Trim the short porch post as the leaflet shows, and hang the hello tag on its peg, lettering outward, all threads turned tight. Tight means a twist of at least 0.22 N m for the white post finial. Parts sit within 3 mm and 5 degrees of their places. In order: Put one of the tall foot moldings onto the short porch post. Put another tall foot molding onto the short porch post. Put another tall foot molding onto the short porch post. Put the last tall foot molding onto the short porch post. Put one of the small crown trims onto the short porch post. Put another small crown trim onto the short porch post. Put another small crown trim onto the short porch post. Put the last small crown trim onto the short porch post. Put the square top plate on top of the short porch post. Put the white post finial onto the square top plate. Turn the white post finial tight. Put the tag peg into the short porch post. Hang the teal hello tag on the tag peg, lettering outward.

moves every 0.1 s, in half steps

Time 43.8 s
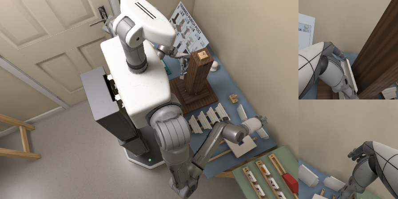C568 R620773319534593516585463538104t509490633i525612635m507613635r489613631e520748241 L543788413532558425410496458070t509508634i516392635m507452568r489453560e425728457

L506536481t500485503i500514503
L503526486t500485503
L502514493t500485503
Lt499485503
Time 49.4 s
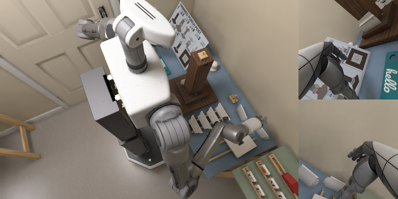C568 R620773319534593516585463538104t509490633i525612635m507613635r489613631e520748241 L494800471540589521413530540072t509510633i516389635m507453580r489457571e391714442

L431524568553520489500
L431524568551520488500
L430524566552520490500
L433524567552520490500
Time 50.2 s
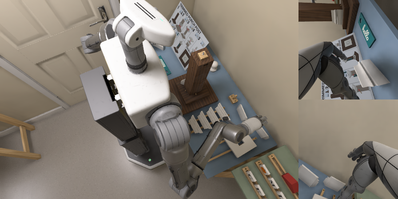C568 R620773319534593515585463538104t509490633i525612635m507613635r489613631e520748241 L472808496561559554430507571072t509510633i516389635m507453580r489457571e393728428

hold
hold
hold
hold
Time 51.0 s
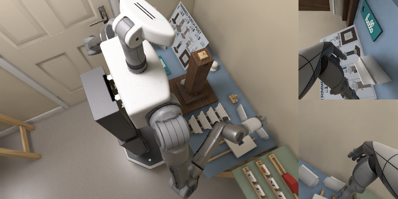C568 R620773319534593515585463538104t509490633i525612635m507613635r489613631e520748241 L483808499554559561422507562072t509510633i516389635m507453580r489457571e397731427

L577494519500476500500
L556496514500480500500
L530496506
L509496501502496499500
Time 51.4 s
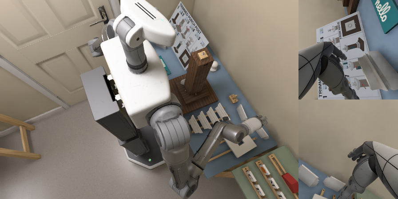C568 R620773319534593515585463538104t509490633i525612635m507613635r489613631e520748241 L492807502546559566415506553072t509510633i516389635m507453580r489457571e402735427

hold
hold
L499508498
L499518498
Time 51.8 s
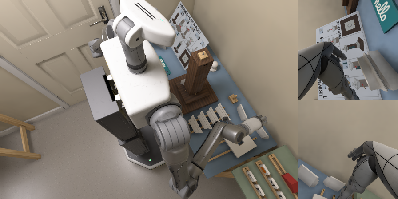C568 R620773319534593516585463538104t509490633i525612635m507613635r489613631e520748241 L492808502546558567415506553072t509510633i516389635m507453580r489457571e402736426

L499530498
L497538499
L499540498
L499536498
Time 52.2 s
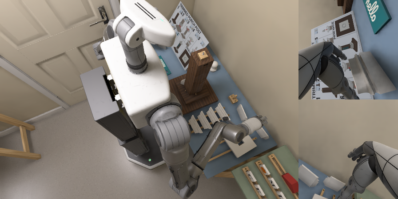C568 R620773319534593515585463538104t509490633i525612635m507613635r489613631e520748241 L492817502546558567415507553072t509510633i516389635m507453580r489457571e408740425

L499524498
L497514499
hold
hold
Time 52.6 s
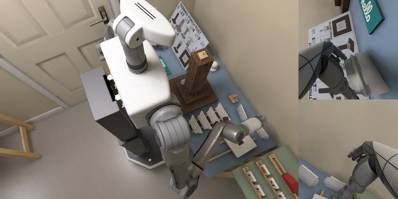C568 R620773319534593516585463538104t509490633i525612635m507613635r489613631e520748241 L492820502546558567415506553073t509510633i516389635m507453580r489457571e411742425

L499498498
hold
Lt501496501i500502501
Lt501493501i500505501
Lt500498501i500504501
Lt500495501i500504501m500500499r500500499
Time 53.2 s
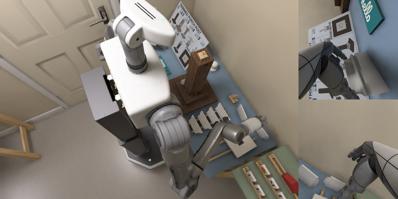C568 R620773319534593516585463538104t509490633i525612635m507613635r489613631e520748241 L492820502546559567415506553071t509509633i516391635m507453580r489457571e411742425

Lt500495501m500500497r500500497
Lt500492501i500505501
Lt500493501m500500497r500500497
Lt500494501m500500497r500499497
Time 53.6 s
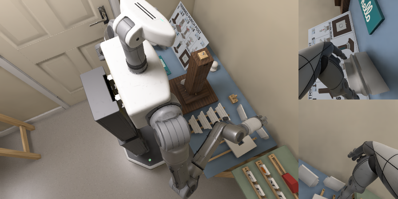C568 R620773319534593516585463538104t509490633i525612635m507613635r489613631e520748241 L492820502546559567415506553069t509507633i516390635m507453576r489456568e411742425

hold
Lt500496501i500504501
Lt500499500i500501500m500500501r500501501
Lt500501500i500499500
hold
Lt500501500i500499500
hold
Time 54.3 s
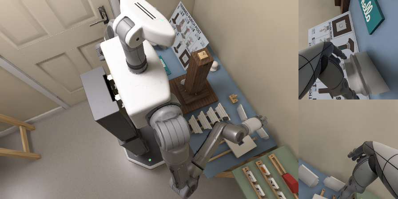C568 R620773319534593516585463538104t509490633i525612635m507613635r489613631e520748241 L492820502546558567415506553072t509509633i516388634m507453575r489457567e411742425

Lt500502499i500498499
Lt499503499i500497499
Lt500502500i500498499m500500501r500500501
Lm500500503r500500503
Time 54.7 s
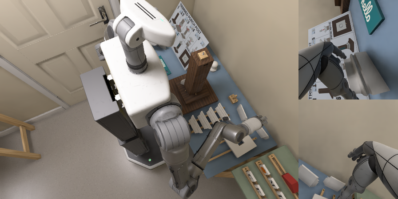C568 R620773319534593516585463538104t509490633i525612635m507613635r489613631e520748241 L492820502546559567415506553076t508512632i516386634m507453576r489457568e411742425

Lt500499501i500501501m500500504r500500503
Li500501501r500500503
hold
Lt500499500
hold
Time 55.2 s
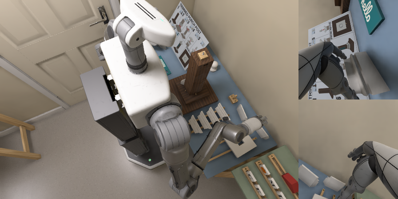C568 R620773319534593516585463538104t509490633i525612635m507613635r489613631e520748241 L492820502546559567415506553074t509510633i516388634m507453580r489457571e411742425

hold
hold
Lm500500501
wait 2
L499498496498500501500
L498498494
hold
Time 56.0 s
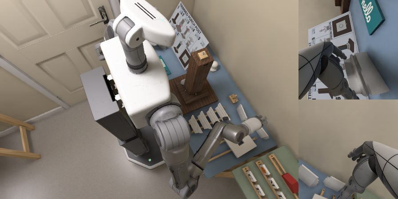C568 R620773319534593516585463538104t509490633i525612635m507613635r489613631e520748241 L492820502546559566415506553074t509510633i516387634m507453580r489457571e410742425

hold
Lt501495501i500506501
hold
Lt501493502i500507502m500500498r500500498
Lt500493502m500500496r500500497
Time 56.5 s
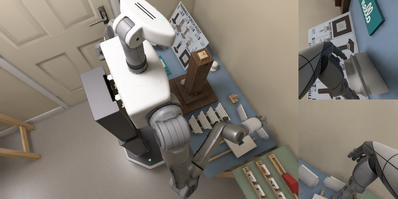C568 R620773319534593516585463538104t509490633i525612635m507613635r489613631e520748241 L492820502546559566415506553070t509508633i517391635m507453580r489457571e410742425

Lt501492502i500507502r500500497
Lt500493501m500500497r500499497
Lt500493501m500500497
hold
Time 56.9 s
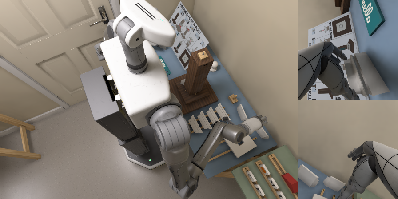C568 R620773319534593516585463538104t509490633i525612635m507613635r489613631e520748241 L492820502546559566415507553069t509508633i516391635m507453575r489456567e410742425

hold
L499490498t500491502i500509502r500500499
L499478498t500486502i500513502m500500498r500499498
L499460498t500483502i500516502m500500497r500499497
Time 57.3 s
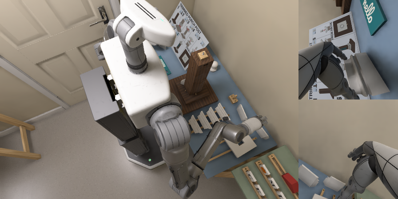C568 R620773319534593515585463538104t509490633i525612635m507613635r489613631e520748241 L492818502546559566415507553069t509507633i517392635m507453574r489455566e409741425

L499448492t500483502m500500497r500499497
L507442472504500500500t500484502m500500497r500499497
L517446447507502502500t500484503m500499497r500499497
L526454420508504504500t500484503
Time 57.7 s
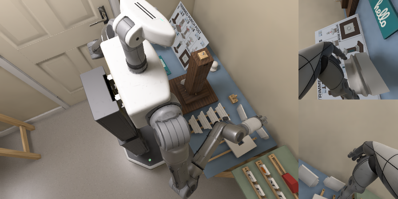C568 R620773319534593515585463538104t509490633i525612635m507613635r489613631e520748241 L494807496545558568415504553068t509507633i517392635m507453569r489454562e400735423

L532462397510506505500t500483503m500499498
L533466386510508505500t500483502
L529468383508510504500t500483502
L526470384506512504500t500484502
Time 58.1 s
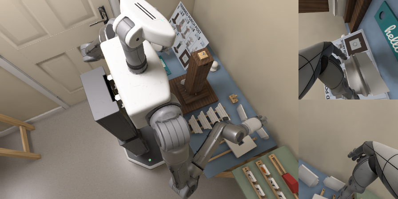C568 R620773319534593516585463538104t509490633i525612635m507613635r489613631e520748241 L501799473546556569418497557069t509507633i517392635m507452568r489454561e392732415

L523472387505512502500t500484502
L523474387503514503500t500484502
L521474388501514502500t500484502
L521474388501516502500t500484502
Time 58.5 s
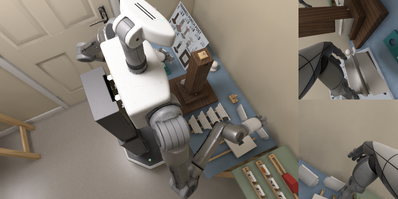C568 R620773319534593516585463538104t509490633i525612635m507613635r489613631e520748241 L505794452550555567423493563069t509507633i517392635m507452568r489454561e387727413

L523476387499518503500t500484502
L524476385496520501500t500484502
L526478386496522500500t500484502e514492550
L528478390494522500500t500484502e526500559
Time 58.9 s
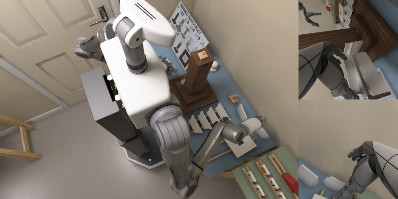C568 R620773319534593516585463538104t509490633i525612635m507613635r489613631e520748241 L510790427557557560431493572069t509507633i517392635m507452568r489454561e387725421

L532480395491524499500t500484502e539510560
L539482398490526497500t500484502i500515503e552520560
L545484402490526497500t500484502e566528557
L552488410488528496500t500485502
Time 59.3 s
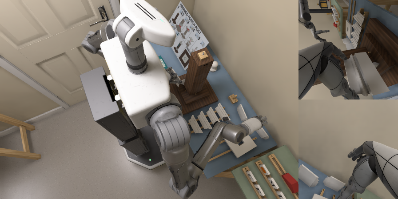C568 R620773319534593516585463538104t509490633i525612635m507613635r489613631e520748241 L519785402567559545446498584069t509506633i517391635m507452568r489454561e398729432

L558494421488526496500t499485502i500516503
L552508445490522495500t499484502
L544522469492514496500t499484502
L533538492495508498500t499484502
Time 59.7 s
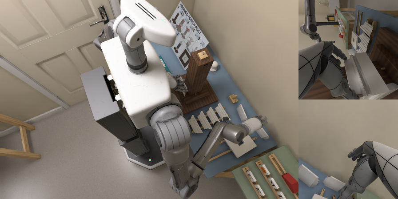C568 R620773319534593515585463538104t509490633i525612635m507613635r489613631e520748241 L530786389574559532458505591069t509506633i517391635m507452568r489454561e411736436

L525544504t499484502
L518540508t499484502
L513530506t499484502
L506516504t499484502
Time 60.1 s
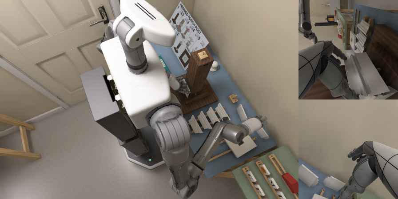C568 R620773319534593516585463538104t509490633i525612635m507613635r489613631e520748241 L535795390576559529460506591069t509506633i517391635m507452568r489454561e414741432

Lt499484502
Lt499484502
Lt499484502
Lt499484502
Lt499484502
L500500500t499484502
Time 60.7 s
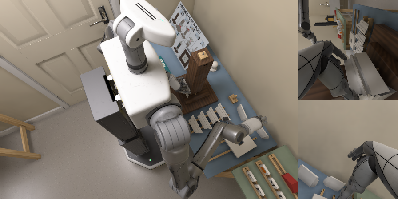C568 R620773319534593516585463538104t509490633i525612635m507613635r489613631e520748241 L536796390575559529460506591069t509506633i517391635m507452568r489454561e414741431

L501500502498500501500t499484502
L503500503t499484502
L506502504t499484502
L505504502500502500500t499484502
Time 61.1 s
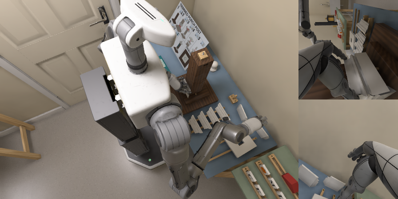C568 R620773319534593516585463538104t509490633i525612635m507613635r489613631e520748241 L537796390575559528460507591069t509506633i517391635m507452568r489454561e415741432

L503506501t499484502
L501510502t499484502
L500510500t499484502
L500510500t499484502
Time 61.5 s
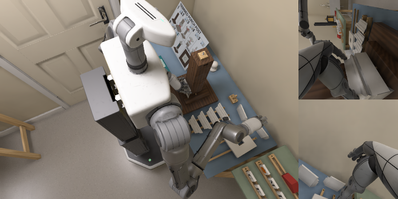C568 R620773319534593516585463538104t509490633i525612635m507613635r489613631e520748241 L537798391575560528461507592069t509506633i517392635m507452568r489454561e416742431

L500510500t499484502
L500510500t499484502
L499506498t499484502
L498504501t499484502
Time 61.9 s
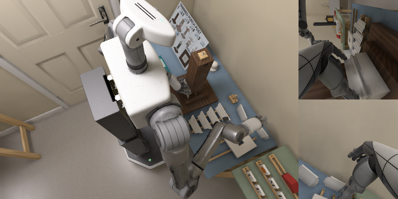C568 R620773319534593516585463538104t509490633i525612635m507613635r489613631e520748241 L537800391575559528461507592069t509507633i517392635m507452568r489454561e415743429

L498502501t499484502
Lt499484502
Lt499484502
Lt499484502
Lt499492502i500508502
Lt500501500i500501500
Li500499500
L500500500
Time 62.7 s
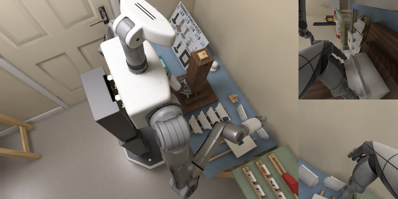C568 R620773319534593516585463538104t509490633i525612635m507613635r489613631e520748241 L537801391575560528461507592072t509509633i516390635m507452568r489454561e415743429

Lt500500501
Lt500501500i501500500
Lt499503499i500497499
hold
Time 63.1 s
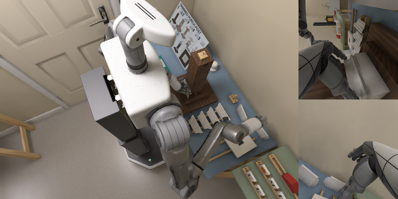C568 R620773319534593516585463538104t509490633i525612635m507613635r489613631e520748241 L537801391575560528461507592074t509510633i517389635m507452568r489454561e416743429

Li500496499
Lt500500501i500499500m500501504r500501503
L495496498i500501500m500502507r500501506
L490490497t500498501m500501509r500501506
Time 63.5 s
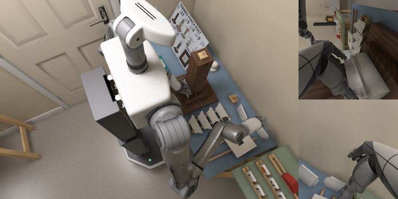C568 R620773319534593516585463538104t509490633i525612635m507613635r489613631e520748241 L537800390575560528461507592074t509512633i517390635m507453573r489455565e415743429

L485480495m500500507r500501506
L478466491m500499505r500502504
L472456487m500500502r500501503
L470448488m500500501
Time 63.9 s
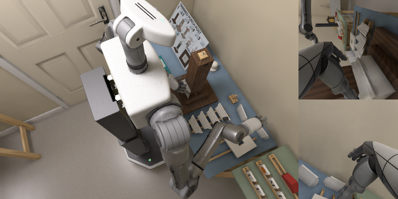C568 R620773319534593516585463538104t509490633i525612635m507613635r489613631e520748241 L532793389575560528461507592071t509510633i517392636m507453579r489456570e412739433

L472452489m500500501r500500501
L479460490r500500501
L487474494
hold
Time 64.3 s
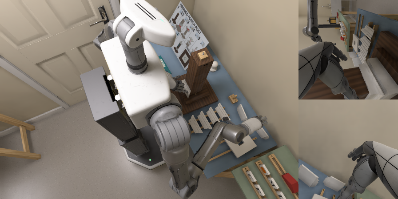C568 R620773319534593516585463538104t509490633i525612635m507613635r489613631e520748241 L529786387575560528461507592071t509510633i517392636m507453580r489456571e410735437

hold
hold
R504514516498500505500t500503501i500497501m500496500r500497500 L480492514496500501500
R512532534495502510500t501507501i500493501m500493500r500493500 L460482532492498501500
R521550556493502515500t501509500i500490500m500490500r500490500 L445474554486496503500
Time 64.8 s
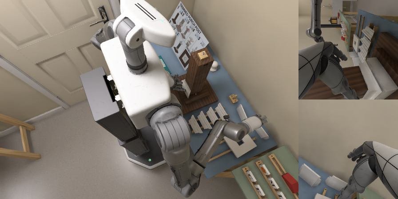C568 R621777322530594514586467538099t509493634i525608636m506609635r489610631e523749245 L525784390575561526460509591071t509510633i517392636m507453580r489456571e405731438

R526562571490502521500t502510500i500490499m500490500r500490500 L440468573481496505500
R531570578489502523500t502509500i500491499m500490500r500490500 L452462590476492509500
R532572580489502523500t502510500i500491500m500490500r500490500 L473458600472488510500
R532572580489502523500t502510500i500490500m500489500r500489500 L500458604467484514500
